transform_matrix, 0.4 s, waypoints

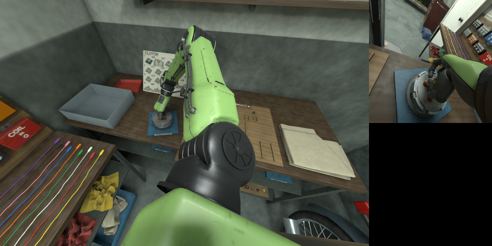R 393 -473 92, 1 -4 -100, 20 98 -4, 3, tips 12 34 106, 24 59 108, 6 44 70, -10 42 62. Base. Head -66 52. Camera 80 -69 661, 25 -56 -79, -91 -41 0
matrix: -0.979 0.205 0.012 0.393 0.204 0.978 -0.040 -0.473 -0.020 -0.037 -0.999 0.092; gripper: 0.003; thumb: 0.012 0.034 0.106; index: 0.024 0.059 0.108; middle: 0.006 0.044 0.070; ring: -0.010 0.042 0.062
base: 0.000 0.000 0.000
head: -1.153 0.909

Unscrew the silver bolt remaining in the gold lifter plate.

matrix: -0.979 0.205 0.013 0.393 0.204 0.978 -0.043 -0.472 -0.021 -0.040 -0.999 0.093; gripper: 0.000; thumb: 0.019 0.038 0.104; index: 0.019 0.054 0.106
